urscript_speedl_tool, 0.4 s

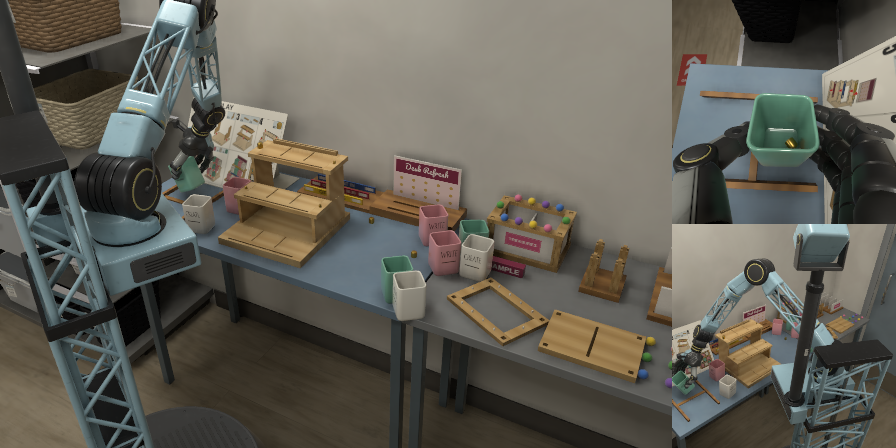R -546 915 1893, -44 86 26, 51 1 86, 66, tips 0 -47 176, 30 42 178, 0 42 178, -30 42 178. Base. Camera 1020, -2 52 85, 100 3 0

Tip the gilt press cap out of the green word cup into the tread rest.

speedl(in_tool([-0.030, 0.004, -0.017, 0.00, -0.63, 0.00]), a=5)
rq_move(170)
set_thumb([0.000, 0.000, 0.000])
set_index([0.000, 0.000, 0.000])
set_middle([0.000, 0.000, 0.000])
set_ring([0.000, 0.000, 0.000])
set_base([0.000, 0.000, 0.000])
